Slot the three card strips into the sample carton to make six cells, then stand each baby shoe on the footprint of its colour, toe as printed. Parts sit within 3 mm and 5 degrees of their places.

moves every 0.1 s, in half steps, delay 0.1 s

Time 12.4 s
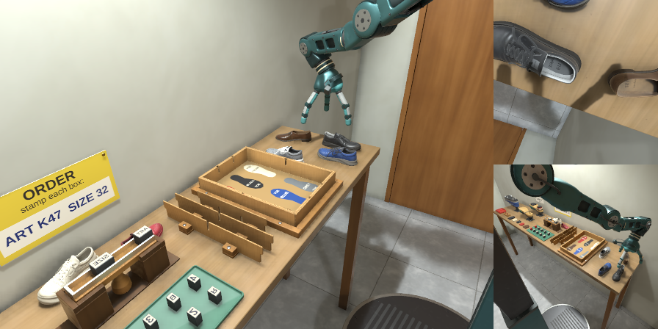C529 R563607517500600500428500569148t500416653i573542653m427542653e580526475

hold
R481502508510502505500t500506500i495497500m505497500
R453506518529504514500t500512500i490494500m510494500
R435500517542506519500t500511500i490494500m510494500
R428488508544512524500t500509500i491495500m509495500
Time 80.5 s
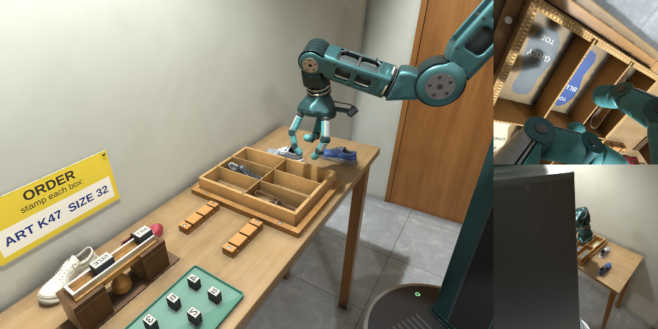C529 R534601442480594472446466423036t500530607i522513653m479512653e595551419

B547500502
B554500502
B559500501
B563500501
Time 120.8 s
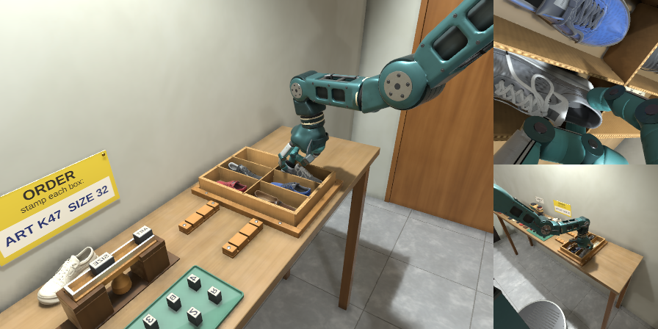C529 R525618455465589529429455555029t500530606i517510653m484510653e571543396

hold
R502502500
R500504500
R500504500
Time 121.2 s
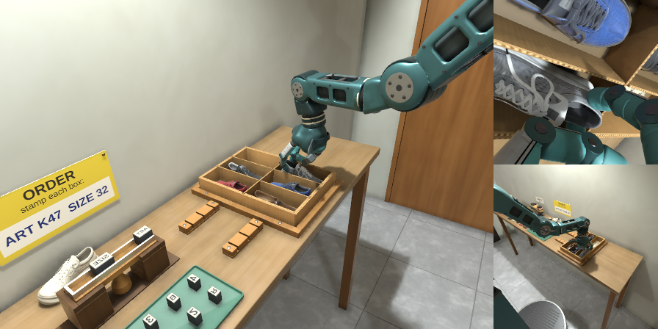C529 R526618454465589529429455554029t500530607i517510653m484510653e572544396

R500502500
hold
hold
Ri504502500m494504500
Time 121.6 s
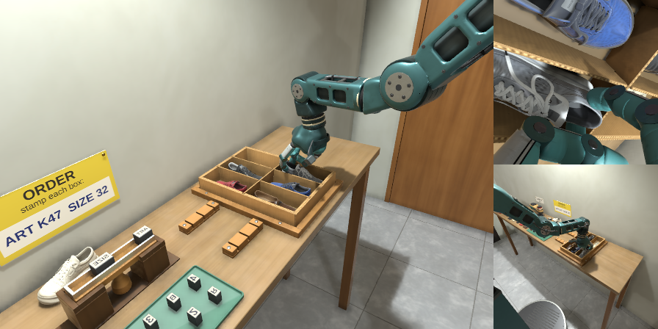C529 R526619454465589529429455554029t500530607i517510653m484510653e572544396

Ri507504500m492505499
Ri508505500
Rm495503500
Ri501500500m499500500
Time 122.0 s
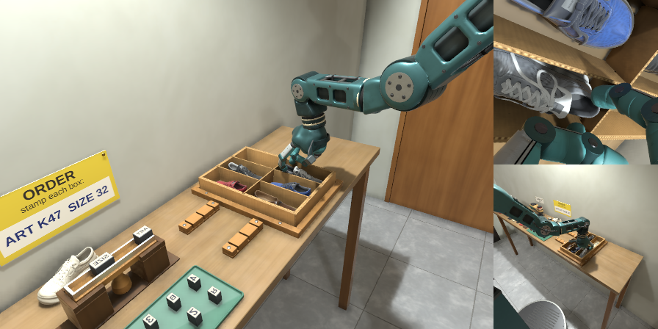C529 R526619454465589529429455554038t500530606i522513653m477513652e572544396

Ri498499500m502499500
hold
hold
hold
hold
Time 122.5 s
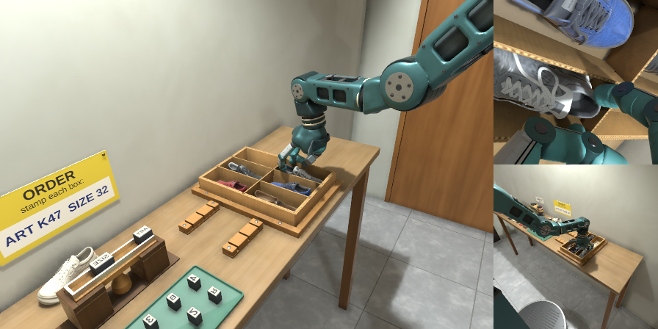C529 R526619454465589529429455554038t500530607i523513653m478513652e572544396

R500470498500496498500
R500444498500486496500
R495444490499466490500
R492460481497446486500
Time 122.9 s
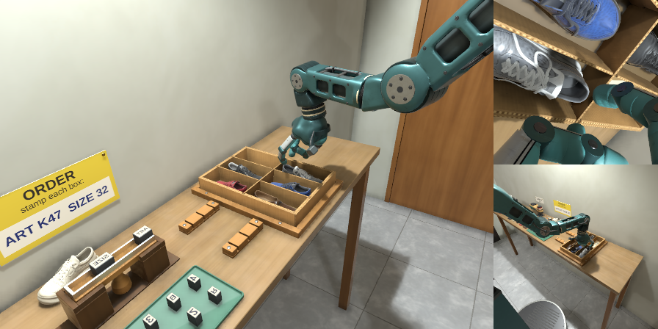C529 R526611454465590526424457548038t500530606i523513653m478513652e572544395

R490472475495434486500
R488480473495432488500
R488482471495432492500
R489482469496434496500
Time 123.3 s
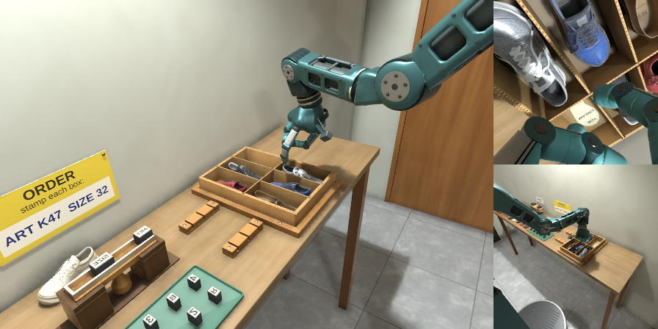C529 R524605448466594506406466508038t500530607i523513653m478513652e569543395

R492482471496442498500
R492484473496454500500
R493492485498474500500
R498498494
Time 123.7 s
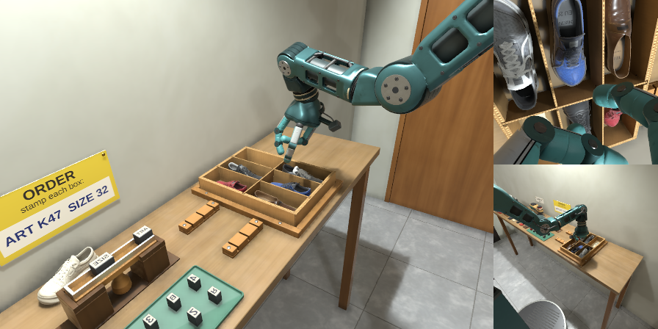C529 R522602441467594490410466473038t500530607i523513653m478513652e568544393

hold
hold
B501500501
B505500507
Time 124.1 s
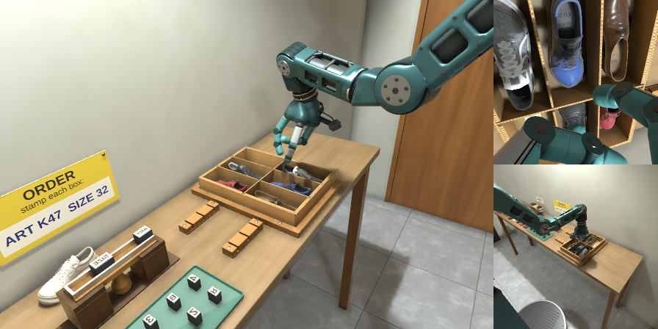C529 R522602441468594490410466471038t500530606i523513653m478513652e568544393

B514500518
B525501532
R492504501 B535501544
B544502554
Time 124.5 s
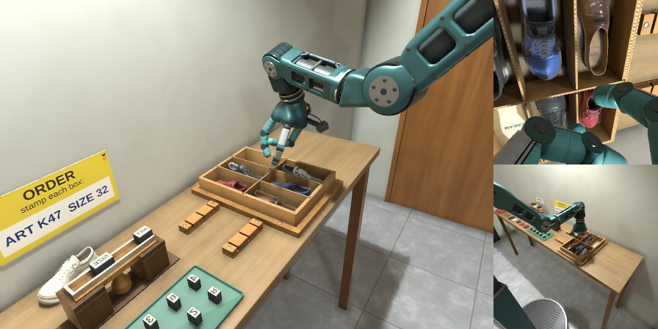C529 R506601436468594487413466464038t500530607i523513653m478513652e555544391

R492504499 B551503563
B556504571
R498500496 B559504574
B561504575
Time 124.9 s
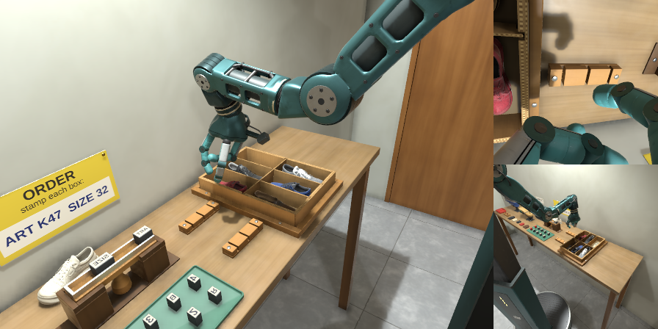C529 R471602419471594482421466449038t500530606i523513653m478513652e533544386

B561504575
B559504573
B555504569
B550503562
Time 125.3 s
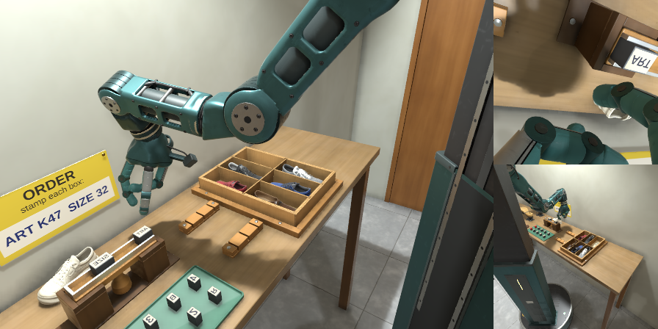C529 R433602391476594476434466433038t500530607i523513653m478513652e501544372

B542503552
B534502541
B524501529
R504496504 B514501515
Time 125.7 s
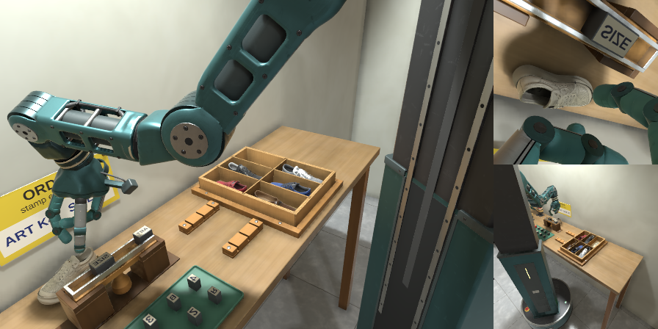C529 R412602367480594473445467424038t500530606i523513653m478513652e480544357

R505496508
hold
hold
hold
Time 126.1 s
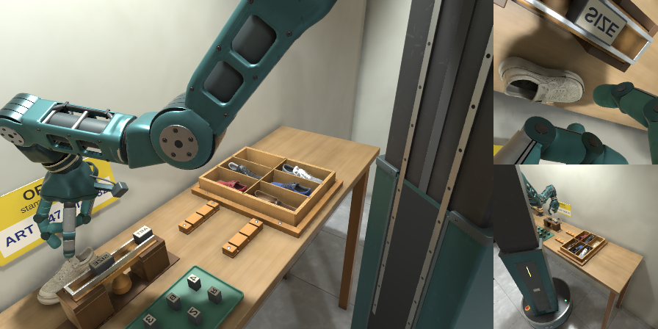C529 R411602365480594472446466423038t500530606i523513653m478513652e477544355

hold
hold
hold
R502500500
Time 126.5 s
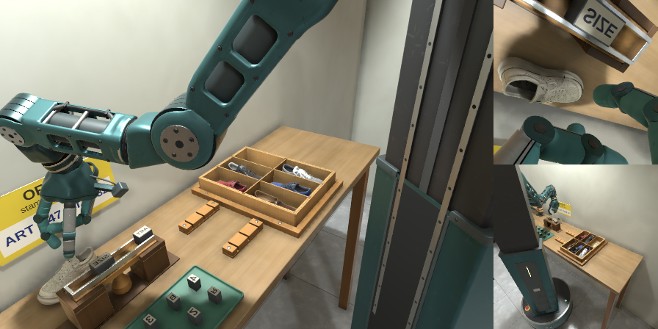C529 R410602365481594472446466423038t500530607i523513653m478513652e477544355

hold
hold
Ri503502499m497502500
hold
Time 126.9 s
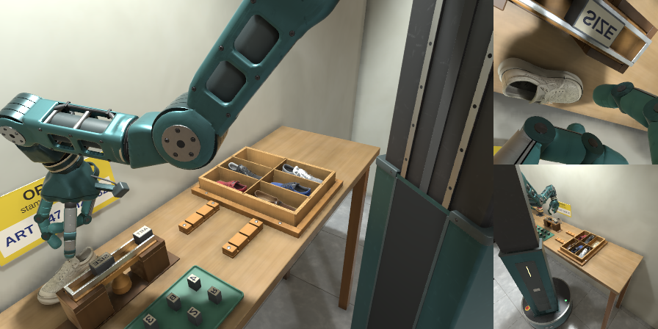C529 R411602365481594472446466423038t500530606i523513653m478513652e477544355

hold
Ri501501500
hold
hold
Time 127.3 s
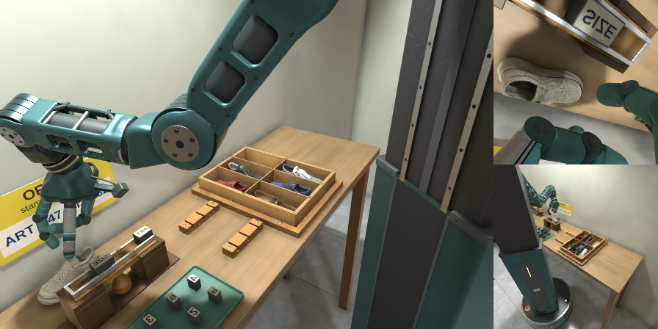C529 R411602365481594472446466423042t500530607i525515652m475514652e477544355

hold
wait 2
R498510526520492500500
R494522555540482501500
R493528565554476498500
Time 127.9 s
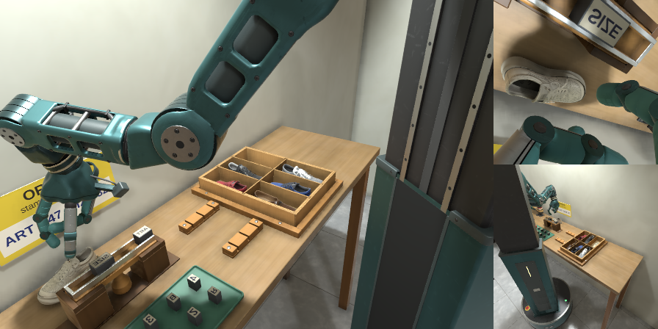C529 R410603367481595477448471420042t500530607i525515652m475514652e477544354

R493532565560474495500
R494542549554476496500
R496552530542482495500
R499552514526490498500
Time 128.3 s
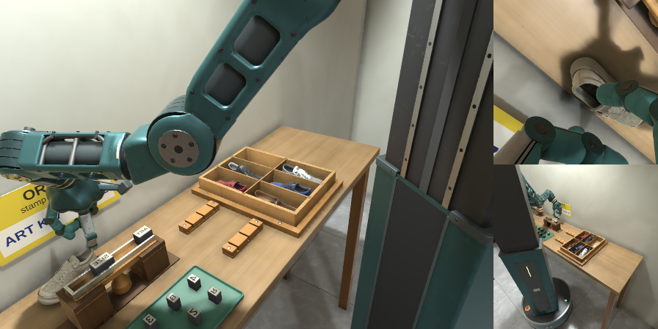C529 R409612382485598516465510407042t500530606i525515652m475514652e475543350

R500544506
R500534500
R498524500
R500514500
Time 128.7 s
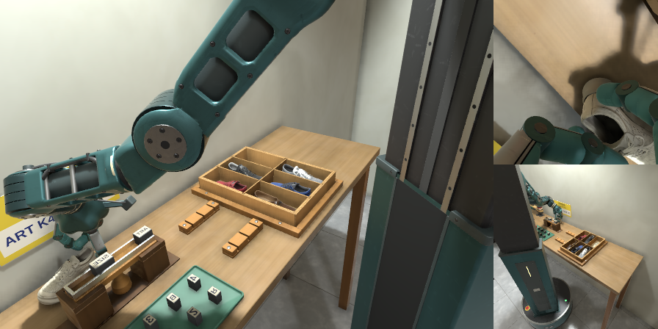C529 R409620383485596523468517407042t500530607i525515652m475514652e471539349

hold
hold
hold
R502500498496504500500
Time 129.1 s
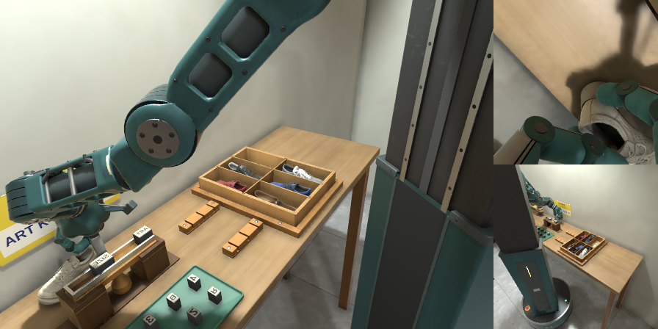C529 R409622383485596523468517407042t500530606i525515652m475514652e471539349

R504502496490508501500
R506500496486512503500
R508502495484516503500
R509502493480518504500
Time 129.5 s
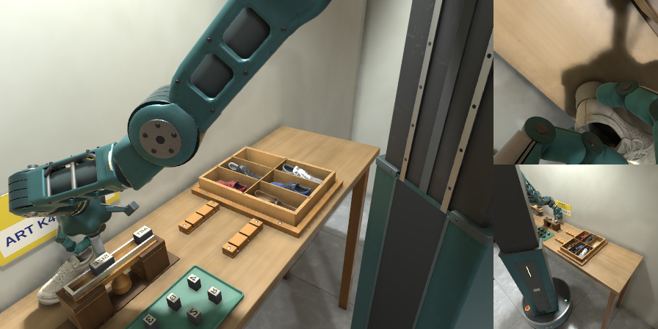C529 R410622382485598515460508409042t500530607i525515652m475515652e472540351

R507500493478518504500
R509500493478520504500
R509500491478520504500
R509502491478520504500
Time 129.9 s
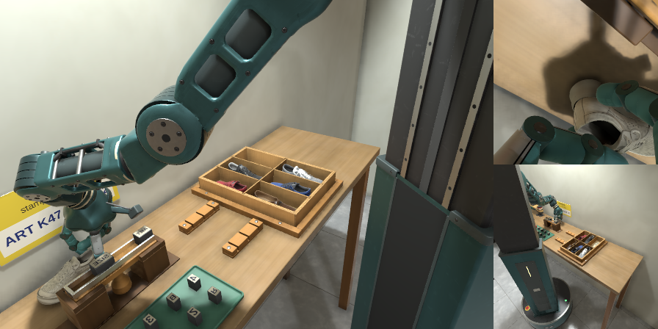C529 R412622380483599503448494415042t500530606i525515652m475515652e473541353

R509502493478520506500
R509500493478520506500
R507500491478520504500
R507500491478520504500
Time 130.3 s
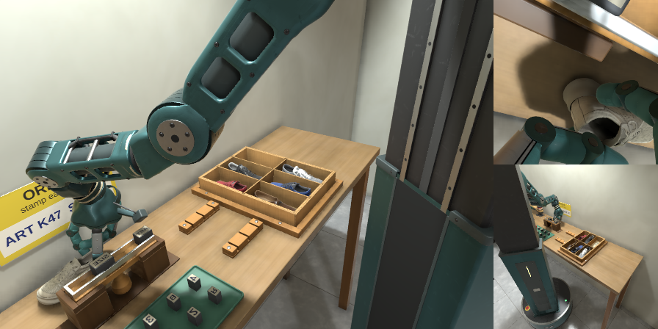C529 R414622378479597490437479425043t500530607i525515652m475515652e476542356

R507500493480518504500
R508500495482514503500
R504500496486512503500
hold
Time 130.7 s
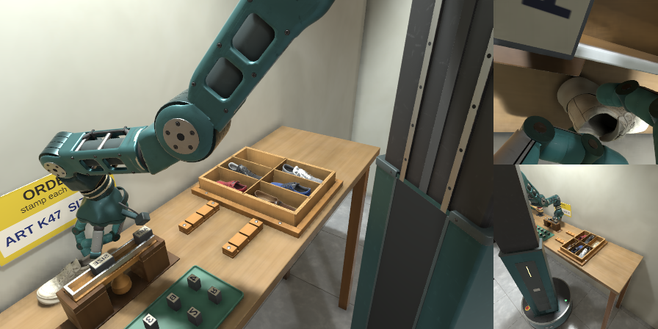C529 R415622376474594479428467439042t500530607i525515652m475515652e478544360

R502500498496502500500
hold
R500500500500500500500
hold
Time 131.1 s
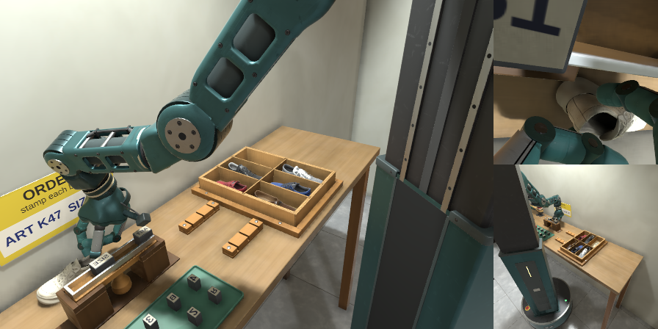C529 R415622376474594478428466440043t500530606i525515652m475515652e478544360

R498498500500502500500
R496498498500506500500
R496498498500508500500
R498500498500506500500
hold
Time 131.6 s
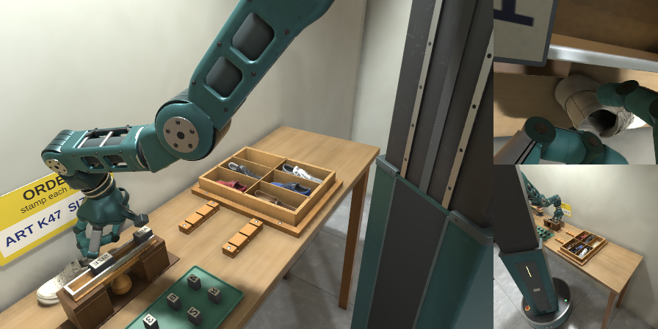C529 R414622376473594479426466443042t500530607i525515652m475515652e477543360

hold
Ri495497500m505497500
Ri492495500m508495500
Ri491495499m510494499
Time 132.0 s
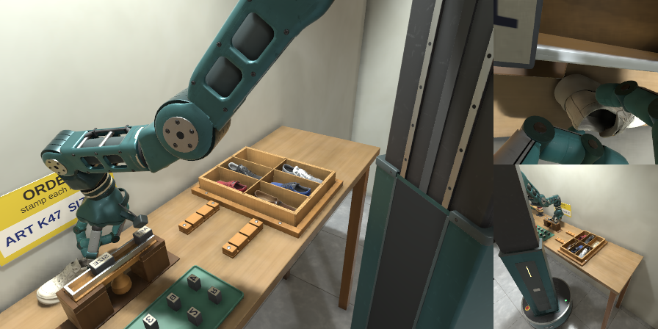C529 R414622376473594479425466443040t500530606i523514652m477514652e477543360

Ri490494498m510494498
R500500500i489494497m511493497
Ri489494497m511494496
Rm511494496
hold
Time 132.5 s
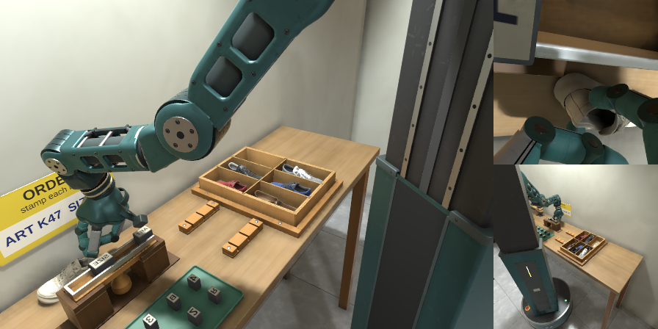C529 R414622376473594479425466443033t500530606i519511654m481511653e477543360

hold
R500468500
R502432500
R506410503503506508500
R523408510505514518500
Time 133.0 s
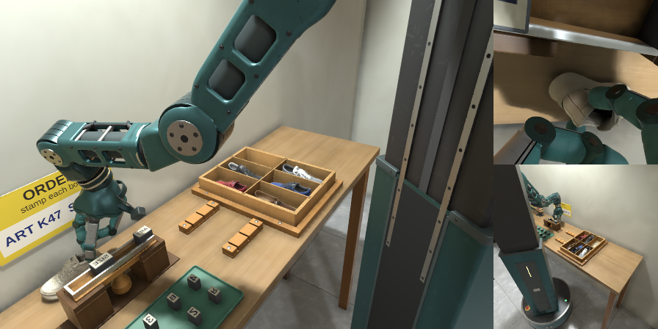C529 R414615376473594479425466443031t500530607i519511654m482510653e479545359

R552430528508520527500
R580458546511526531500
R597482558512530527500
R602496566510532521500
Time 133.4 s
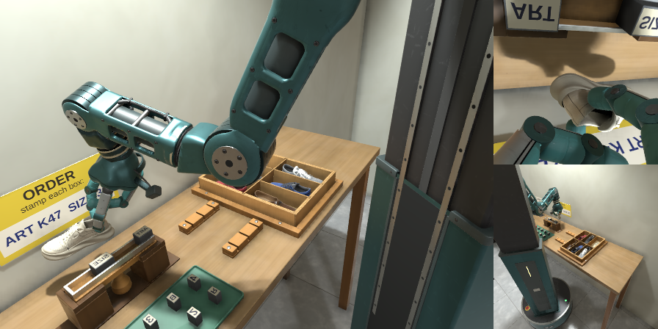C529 R424600382455589490424456452031t500530606i518510653m483510653e497555357

R598502568507534511500
R596502568506536505500
R594500571504536502500
R594500573504538500500
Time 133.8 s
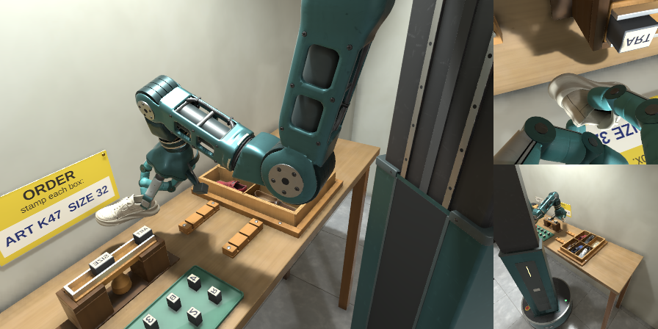C529 R447599399445583510418450471030t500530607i518510653m483510653e518560352

R592500573504538500500
R592500575502538500500
R589500577502538500500
R587500579502538498500
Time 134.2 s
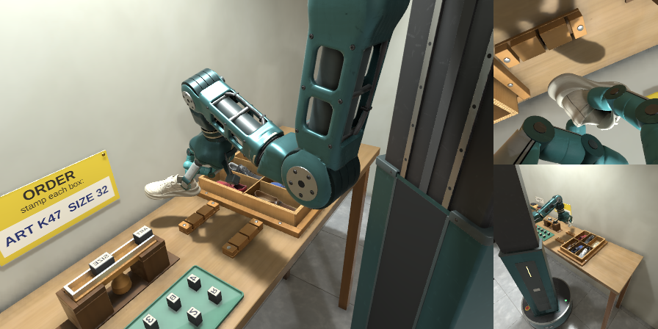C529 R465599413449583524414450491030t500530607i518510653m483510653e522561351

R585500581500538498500
R585500583498536500500
R583500585496534500500
R581498586494532500500
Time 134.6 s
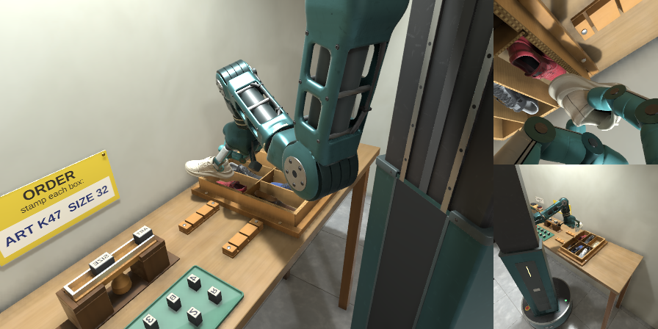C529 R484599431458583537415450515030t500530607i518510653m483510653e522560356

R579498588490530499500
R580498590486528497500
R576498592484526497500
R569502589482522499500
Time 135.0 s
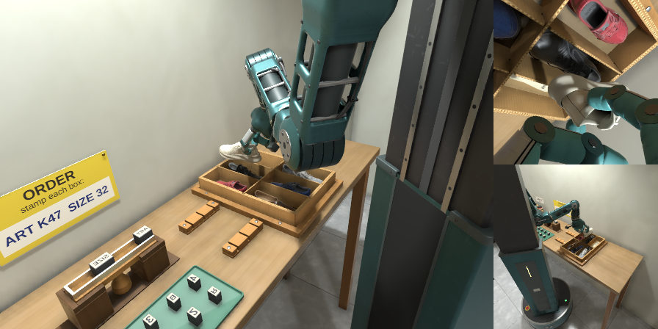C529 R502599450467586539420452537030t500530607i518510653m483510653e522557372

R549514564472514498500
R525522536465506495500
R507514513476502496500
hold
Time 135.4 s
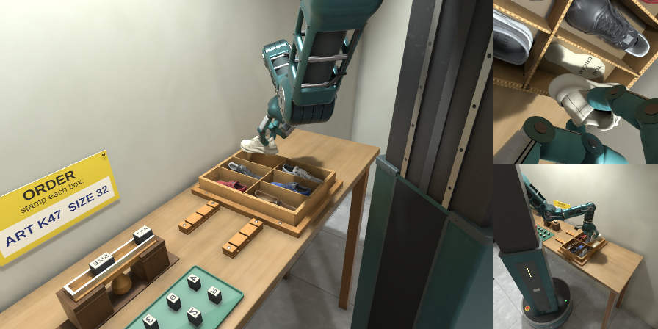C529 R513602464472593524425463554030t500530606i518510653m483510653e523546394

hold
R500500496
hold
R498508502498498502500
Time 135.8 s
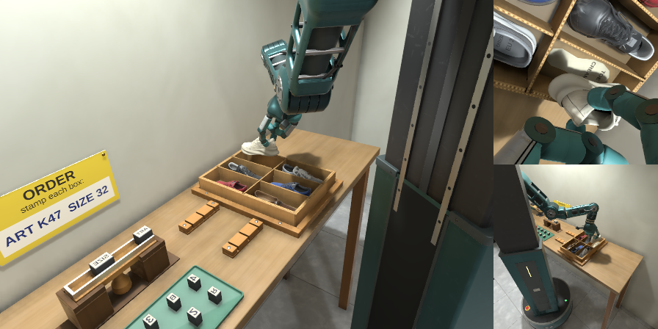C529 R513603464472594520425466556030t500530607i518510653m483510653e523544397

R496516504496496504500
R498528502496496504500
R500538500498498504500
R500540500
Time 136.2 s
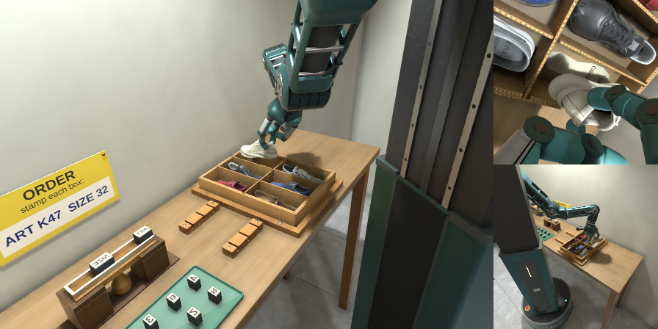C529 R513606464470594518424465555030t500530606i518510653m483510653e523543398

R500536500
R500530500500500500500
R500526500
R502518500
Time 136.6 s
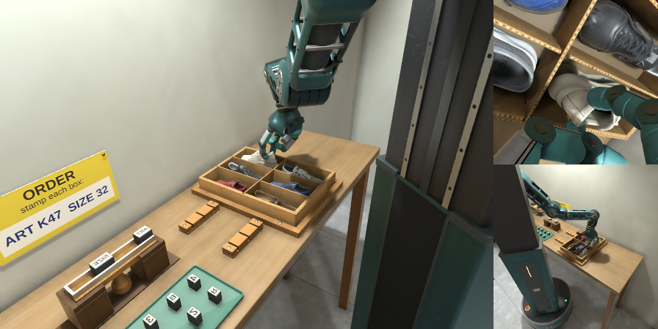C529 R513615464469593517424465555030t500530607i518510653m483510653e523541400

R504512496
R504506496
R502502498
hold
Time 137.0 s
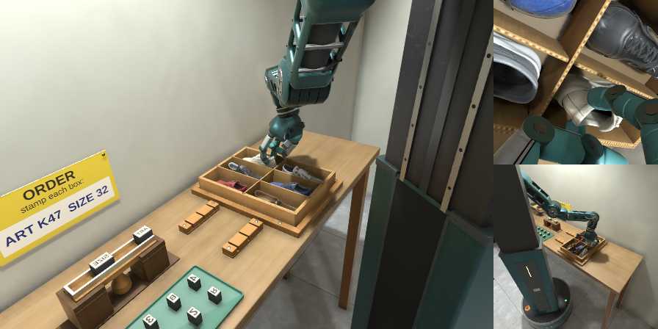C529 R513618464469593517424465555030t500530607i518510653m483510653e523541400

hold
Ri508505500m494504500
Ri508504499m492505500
Rm493504499
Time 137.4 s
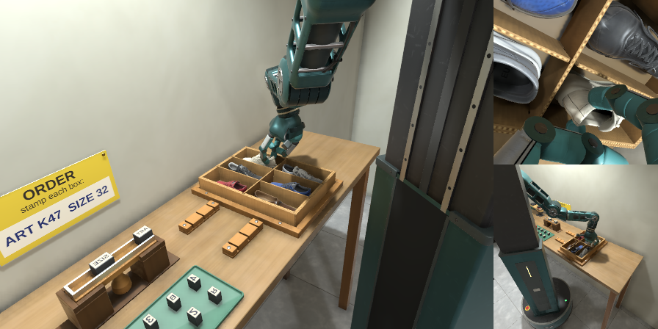C529 R513618464469594517424465555033t500530606i520512653m481511653e523541400

Ri506504499m494503499
Ri502501500m499501500
hold
Ri499499500m501499500
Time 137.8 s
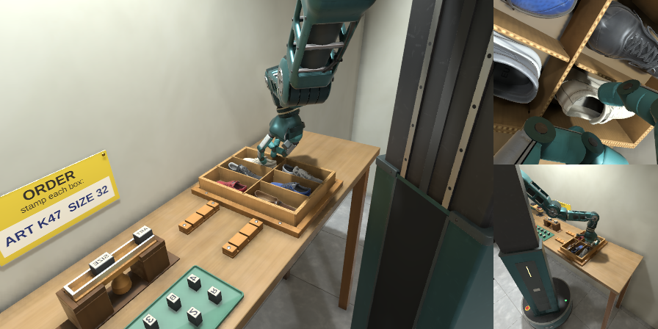C529 R513618464469593517424465555042t500530607i526515652m476514653e523541400

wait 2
R500472498
R500446496
R502446480
R503460466
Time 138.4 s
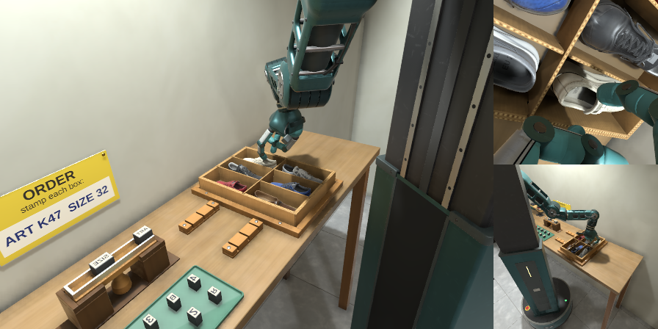C529 R513610463469593518424465555042t500530607i526515652m476514652e523544396

R504478474
R501492490
hold
hold
